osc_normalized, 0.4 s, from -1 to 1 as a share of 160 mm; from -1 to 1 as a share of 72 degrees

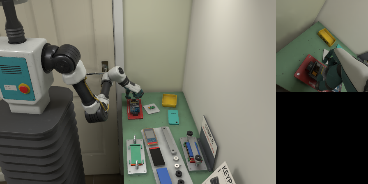R 404 -423 50, 0 0 -100, 20 -98 0, 22, tips 15 21 109, 17 72 108, 7 44 71, -10 40 63, -21 39 57. Base. Camera -948 -572 986, 83 8 -55, 10 -100 1

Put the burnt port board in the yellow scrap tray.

[0.011, -0.005, 0.002, 0.000, 0.002, -0.009, 0.38, 0.000, -0.052, -0.006, -0.003, 0.052, -0.002, 0.000, 0.000, 0.028, 0.001, -0.002, 0.024, -0.008, -0.001, 0.023, 0.000, 0.000, 0.000]
